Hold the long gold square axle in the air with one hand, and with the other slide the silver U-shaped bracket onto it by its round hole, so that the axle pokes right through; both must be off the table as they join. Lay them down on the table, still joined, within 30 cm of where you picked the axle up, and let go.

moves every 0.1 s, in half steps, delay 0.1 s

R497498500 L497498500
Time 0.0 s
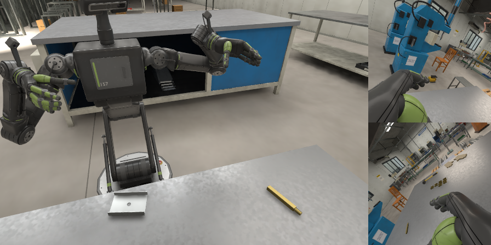C534 R407569391597522506505502400096t515488623i521606624m504606625r487607622l472604602e327627420 L548560428517543411402515489096t515512623i521394624m504394625r487393622l472396602e542594518

R497502500 L497502500
R498512499e500514500 L498510499e500514500
R500526500e501528498 L498524499e500526500
R500538500e500538500 L497536500e500538500
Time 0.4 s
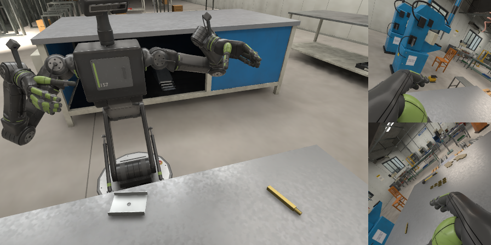C534 R407571391597522506505502400096t515488623i521606624m504606625r487607622l472604602e327628420 L548562428517543411402515489096t515512623i521394624m504394625r487393622l472396602e542595518

R497546500e499546507 L499546502e497550500
R497548500e499550510 L499548502e497554500
R497540500e500542503 L498540499e500542500
R498536499e500536497 L498534499e500536500
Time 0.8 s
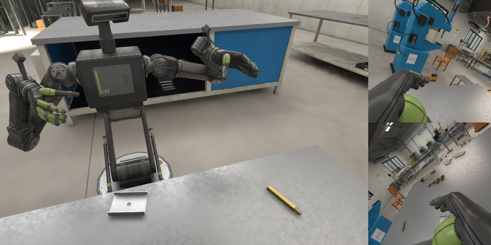C534 R407581391597522506505502400096t515488623i521606624m504606625r487607622l472604602e327638422 L548572428516543411402515489096t515512623i521394624m504394625r487393622l472396602e542606518

R498538499e498538499 L498536499e500538500
R498540499e500540500 L498538499e500540500
R497540500e500540500 L498538499e500540500
R498538499e501540498 L499538502e500540500
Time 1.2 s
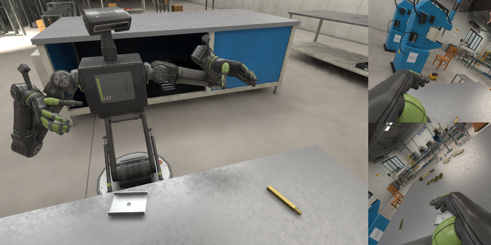C534 R407590391597522506505502400096t515488623i521606624m504606625r487607622l472604602e327647422 L548581428516543411402515489096t515512623i521394624m504394625r487393622l472396602e542614518

R500538500e500538497 L499536502e500538500
R500538500e500538497 L498536499e500538500
R497540500e500540500 L498540499e500540500
R498540499e500540500 L498540499e500542500
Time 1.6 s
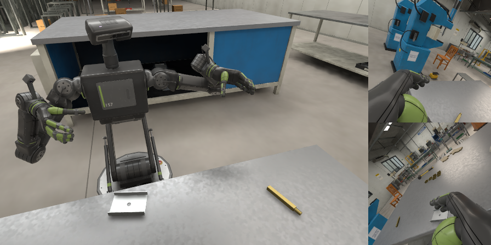C534 R407599391597522506505502400096t515488623i521606624m504606625r487607622l472604602e327656422 L548590428517543411402515489096t515512623i521394624m504394625r487393622l472396602e542623518

R498536499e500538497 L498536499e500538500
R498528499e501530490 L498528499e503526503
R498516499e502518489 L498514499e503514503
hold
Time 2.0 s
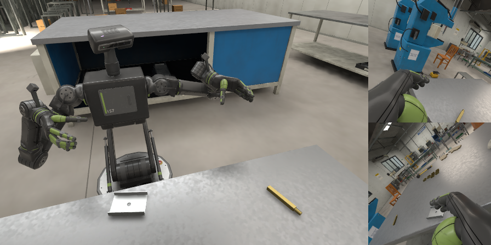C534 R407606391597522506505502400096t515488623i521606624m504606625r487607622l472604602e327664421 L548597428517543411402515489096t515512623i521394624m504394625r487393622l472396602e542631518

hold
hold
hold
hold
hold
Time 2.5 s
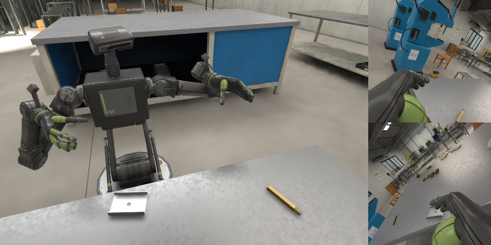C534 R407606391597522506505502400096t515488623i521606624m504606625r487607622l472604602e327664420 L548597428517543411402515489096t515512623i521394624m504394625r487393622l472396602e542631518

Li498500500m500512501r500507501l500501500
Li496500500m500543488r500533498l502518507
Li495500500m501559464r502561474l505549500
Lm502545454r502555453l507563475
Li498500500m502520465r504531452l505544455
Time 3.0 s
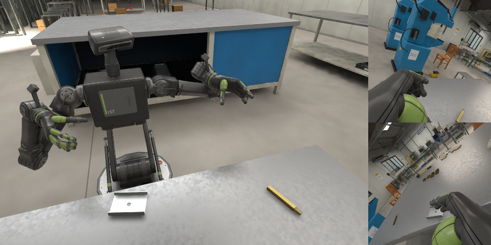C534 R407606391597522506505502400096t515488623i521606624m504606625r487607622l472604602e327664420 L548597428517543411402515489082t515512623i517394624m504436613r486429618l473417609e542631518

Lr502506471l503516461
Lm501502493r500501488l501501481
Lm500501495r500500494l501500493
Ll501500495
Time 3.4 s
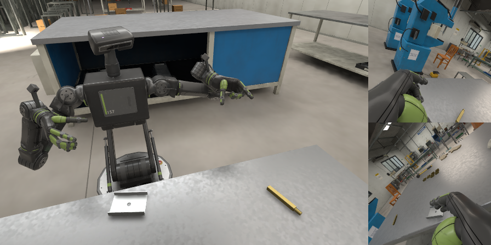C534 R407606391597522506505502400096t515488623i521606624m504606625r487607622l472604602e327664420 L548597428516543411402515489072t515512623i516395624m506456578r490459569l478461564e542631518

Ll500499497e501514490
L500500500e498524477
Le498528472
L498500499e496528470
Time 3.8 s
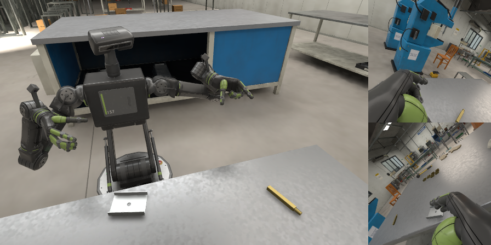C534 R407606391597522506505502400096t515488623i521606624m504606625r487607622l472604602e327664420 L548597428517543411402515489072t515512623i516395624m506457574r490460566l478461560e542634516

L497500497t500495501i500505501e496524470
L500504487503500500500t500488501i500511501e500506482
L507508477506498502500t500487501i500513501
L512512458509496505500t500487500i500513500
